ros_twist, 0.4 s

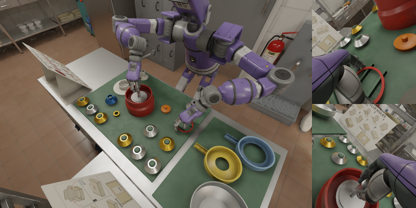R 532 -40 1022, 2 3 -100, 91 42 3, 14, tips 15 32 124, 24 61 125, 6 62 125, -11 43 55. L 481 243 890, 1 -1 -100, -91 42 -1, 93, tips 15 8 124, 24 -98 125, 6 -102 125, -10 -40 66. Base. Camera 892 434 1585, -46 -44 -77, -66 75 -4

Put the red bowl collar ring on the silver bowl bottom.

right_twist: {linear: {x: 0.000, y: 0.000, z: 0.031}, angular: {x: 0.00, y: 0.00, z: 0.00}}
right_gripper: {position: 0.025}
right_thumb: {thumb_x: 0.000, thumb_y: -0.017, thumb_z: 0.000}
right_index: {index_x: 0.001, index_y: 0.020, index_z: 0.000}
right_middle: {middle_x: 0.000, middle_y: 0.017, middle_z: 0.000}
right_ring: {ring_x: 0.000, ring_y: -0.003, ring_z: 0.005}
left_twist: {linear: {x: 0.000, y: 0.000, z: 0.000}, angular: {x: 0.00, y: 0.00, z: 0.00}}
left_gripper: {position: 0.073}
left_thumb: {thumb_x: 0.000, thumb_y: -0.021, thumb_z: 0.006}
left_index: {index_x: -0.002, index_y: 0.009, index_z: 0.003}
left_middle: {middle_x: 0.000, middle_y: 0.011, middle_z: 0.002}
left_ring: {ring_x: 0.000, ring_y: 0.000, ring_z: -0.007}
cmd_vel: {linear: {x: 0.000, y: 0.000}, angular: {z: 0.000}}
